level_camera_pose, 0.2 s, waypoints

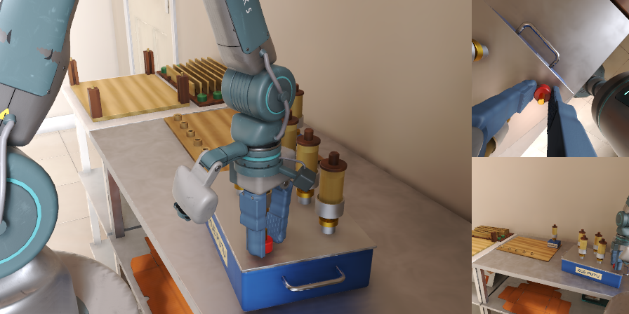R 29 465 667, 1 100 -1, -70 0 -71, 26. Base. Camera 572, 0 43 90, 100 1 0
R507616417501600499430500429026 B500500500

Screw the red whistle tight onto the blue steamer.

R507616418501600501404501470001 B500499500
